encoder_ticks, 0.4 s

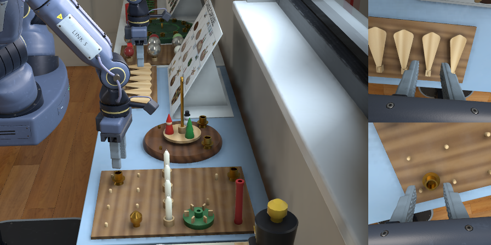R joints 43 25 19 120 -48 36 25, 348 -355 76, 0 0 -100, -21 -98 0, 38. L joints -17 28 -14 118 -22 38 22, 393 185 124, 0 0 -100, 0 -100 0, 30. Torso joints 505. Base. Camera 442 -1519 743, 5 90 -44, 100 -6 -1
2535,2333,2269,3418,1506,2460,2337,38,1851,2370,1887,3388,1800,2485,2301,30,505,0,0,2048

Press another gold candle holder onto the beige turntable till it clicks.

2532,2349,2250,3425,1479,2436,2356,38,1851,2370,1887,3389,1799,2484,2302,30,506,0,0,2048
